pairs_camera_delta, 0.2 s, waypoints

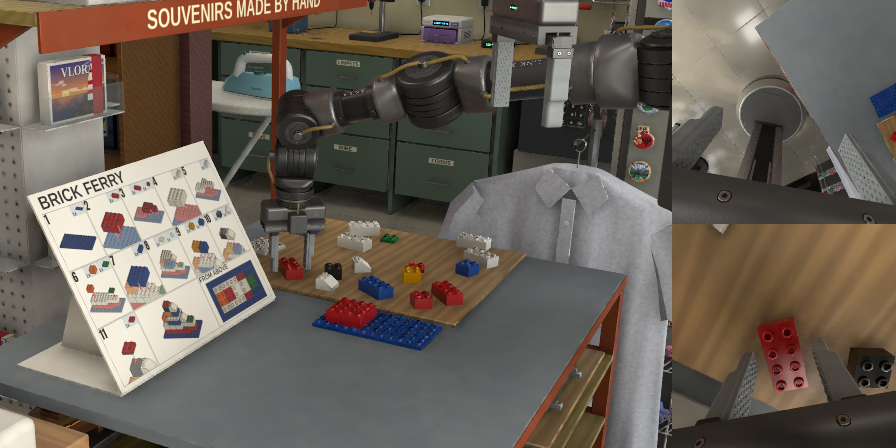R -84 72 1806, -6 92 38, 96 -5 27, 51. L 210 -132 1088, -3 95 30, -31 -29 91, 110. Base. Camera 639, 3 -95 -30

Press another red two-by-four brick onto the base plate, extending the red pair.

R: position x=+0 y=+2 z=+1 rotation rx=+0.1 ry=-0.3 rz=-0.2 | L: position x=+0 y=+0 z=+0 | base forward=+0 left=+0 turn_left=+0.0
